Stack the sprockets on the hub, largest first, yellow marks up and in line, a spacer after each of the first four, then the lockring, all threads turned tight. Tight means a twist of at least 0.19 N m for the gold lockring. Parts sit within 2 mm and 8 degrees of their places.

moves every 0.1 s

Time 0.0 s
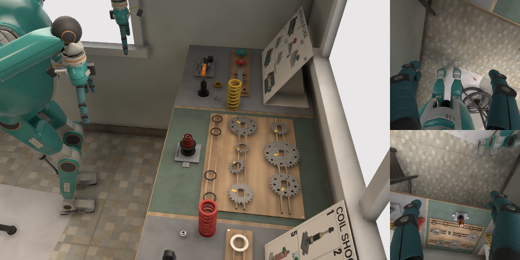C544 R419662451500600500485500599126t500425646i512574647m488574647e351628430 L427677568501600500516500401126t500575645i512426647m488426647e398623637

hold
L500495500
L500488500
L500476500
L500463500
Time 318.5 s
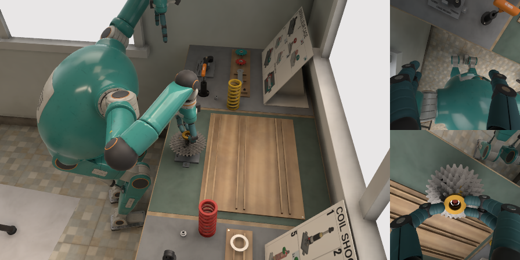C544 R492714469501600500472500596032t500474629i512523630m488523631e447676412 L464675586501600500523500403126t500575645i512426647m488426647e449648652

R499502500499554501500
R500502500500534501500
R500502499500512500500
hold
R499502500500500500500
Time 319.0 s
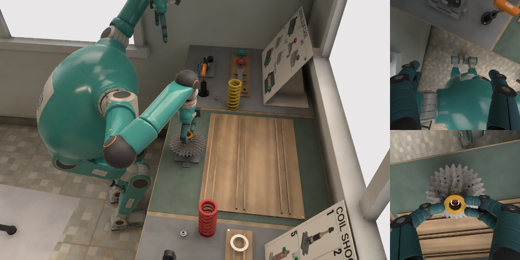C544 R492714469500600500524500597032t500474629i512523630m488523631e447674413 L464675586501600500523500403126t500575645i512426647m488426647e449649652

hold
hold
R499502500500498500500t500506498i500494498m500494498
R500502500500493500500t500502499i500498499m500498499
R500502500500474500500t500499500i500501500m500501500e502504499
R500502499500453501500t500498500i500502500m500502500
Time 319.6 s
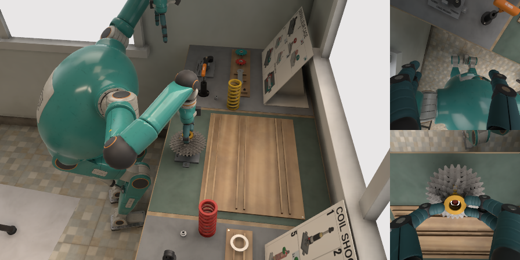C544 R492714469500600500498500600033t500474629i512524630m488524631e447675413 L464675586501600500523500403126t500575645i512426647m488426647e449649652

R500501500500443501500t500496500i500504500m500504500
R500500500501441500500t500496500i500504500m500504500e502504500
R499500500501441500500m500504500
R500500500500442500500t500499501i500502500
R500500500500442500500m500501500
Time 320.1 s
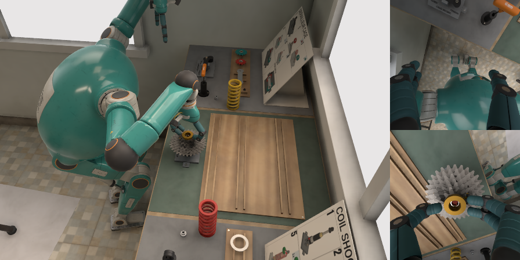C544 R492714469500600500411500545042t500469629i512528630m488529631e448677412 L464675586501600500523500403126t500575645i512426647m488426647e449649652

R500500500500442500500e503505499
R500500500500442500500
R500500500500442501500
R500500500500442501500
R500500500500442500500
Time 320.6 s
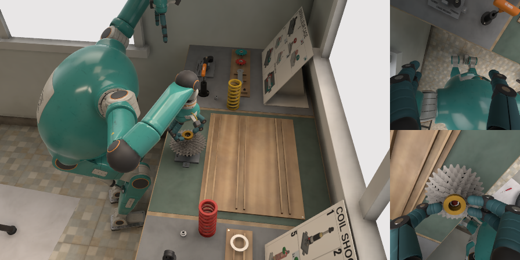C544 R492714469500600500419500442042t500470630i512529630m488529631e449678412 L464675586501600500523500403126t500575645i512426647m488426647e449649652

R500500500501442500500e502505499
R500500500501442500500
R500500500500442500500
R500500500500442500500
R500500500500442501500
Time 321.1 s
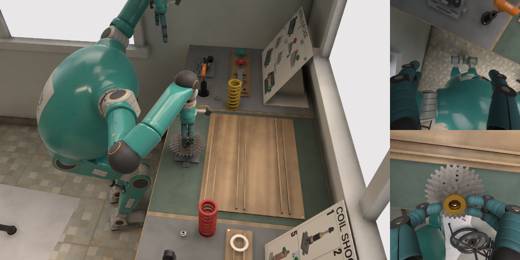C544 R492714469500600500502500400042t500470630i512529630m488529631e450679412 L464675586501600500523500403126t500575645i512426647m488426647e449649652

R500500500500442501500e503502500
R500500500500442500500
R500500500501442500500
R500500500500441501500e503504499
R500500500500442501500
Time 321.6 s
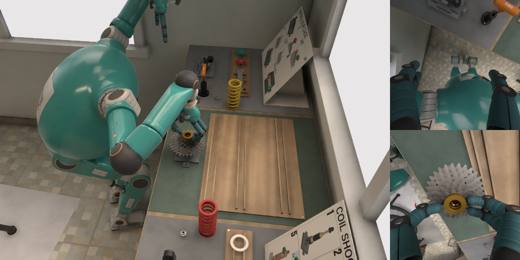C544 R492714469500600500594500465042t500470630i512529630m488529631e451680412 L464675586501600500523500403126t500575645i512426647m488426647e449649652

R501500500500442500500
R500500500501442500500
R500500500501442501500
R500500500500446501500e503503500
R500500500500465500500
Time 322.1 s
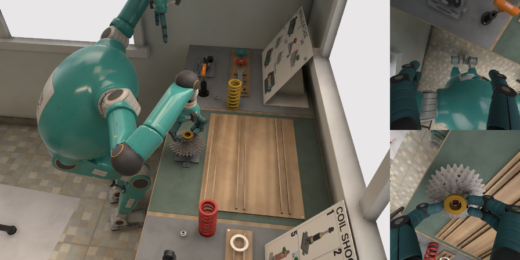C544 R492715469500600500579500561042t500470630i512529630m488529631e451681412 L464675586501600500523500403126t500575645i512426647m488426647e449649652

hold
hold
hold
R500500500500501500500t500505500i500496500m500496500
R500500500500502500500t500506500i500495500m500495500
R500500500500503500500i500495500m500495500
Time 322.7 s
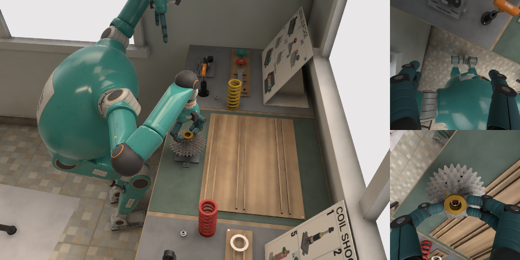C544 R492714469500600500577500564036t500473630i512526630m488526631e451682412 L464675586501600500523500403126t500575645i512426647m488426647e449649652

R500500500500507500500t500498500i500495500m500495500
R500500500500526500500i500501500m500495500
R500500500500546500500t500501499i500498499m500498499
R500501500499555500500t500506498i500496498m500496498
R500500500499557500500t500509496i500493497m500494496e500499499
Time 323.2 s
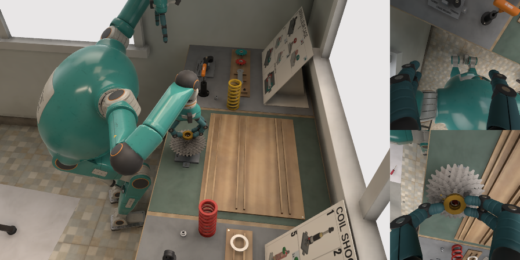C544 R492714469500600500598500521033t500473629i512524630m488523631e451680412 L464675586501600500523500403126t500575645i512426647m488426647e449649652

R500500500500558499500t500508497
R500501500500558499500t500509497i500492497m500492497
R500501500500558499500e499499501
R500501500500558500500
R500501500500558500500i500491497
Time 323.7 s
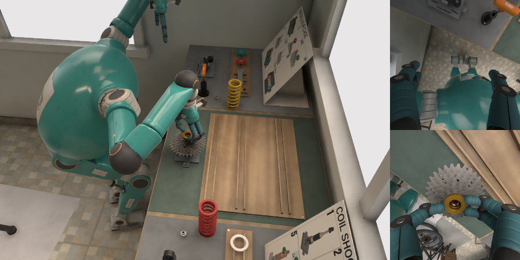C544 R492714469500600500557500418032t500474629i512524630m488523630e450680412 L464675586501600500523500403126t500575645i512426647m488426647e449649652

R500501500499558500500
R500501500499558499500e500500500
R500501500499558499500
R500501499500558500500
R500501499500558500500
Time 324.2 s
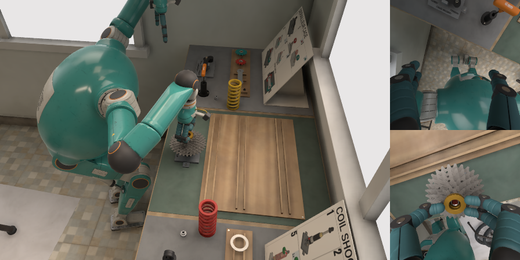C544 R492714469500600501454500411032t500474629i512523631m488523631e450679412 L464675586501600500523500403126t500575645i512426647m488426647e449649652

R500502499499559500500e499499500
R500502499499559500500
R500501499499558500500
R500501499500558500500
R500502499500558500500e499500500
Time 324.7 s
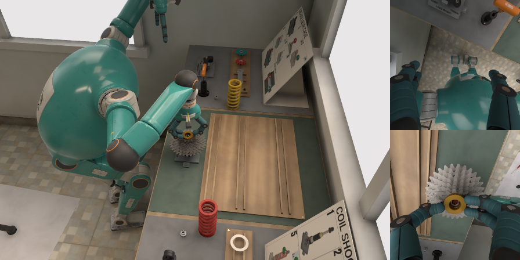C544 R492714469501600500400501499032t500474629i512523631m488523631e448677412 L464675586501600500523500403126t500575645i512426647m488426647e449649652

R500502499500558500500
R500502499500558500500
R500502499500558500500
R499502499500558501500e498498500
R499502499500558501500
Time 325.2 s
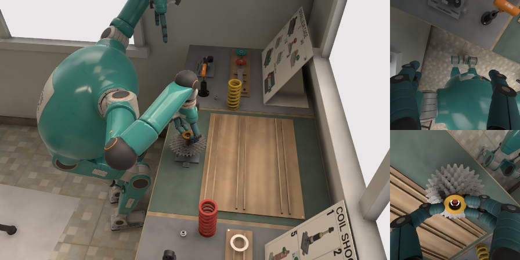C544 R492714469500600500452500587032t500474629i512523631m488523631e448676413 L464675586501600500523500403126t500575645i512426647m488426647e449649652

R499502499499558500500
R499502499499554500500
R499502499500534500500
R499502499500513500500
hold
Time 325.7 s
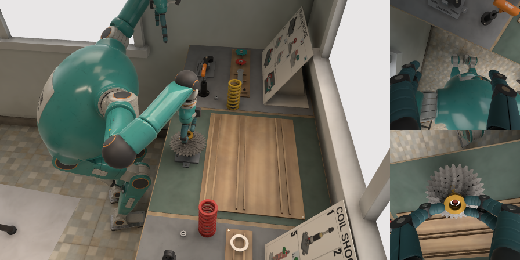C544 R492714469501600500523500597032t500474629i512523631m488523631e447674413 L464675586501600500523500403126t500575645i512426647m488426647e449649652

hold
R499502500500498501500t500506498i500493497m500494498e502503499
R499502500500493501500t500502499i500498499m500498499e503504499
R499502499500473500500t500499500i500501500m500501500
R499502499500453500500t500498500i500502500m500502500
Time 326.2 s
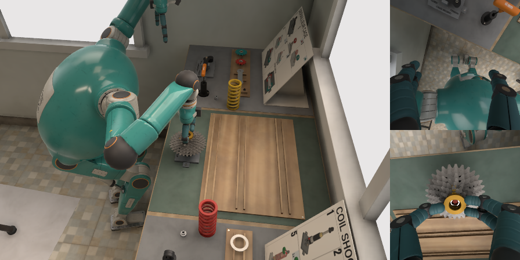C544 R492714469500600500507500600033t500474629i512524631m488524631e447675413 L464675586501600500523500403126t500575645i512426647m488426647e449649652

R499501500500443500500t500496500i500504500m500504500
R500500500500441500500t500495501i500504500m500504500e502504499
R500500500500442501500t500497500i500504500m500504500
R500500500500442501500t500499500i500502500
R500500500501442500500m500501500e502505499
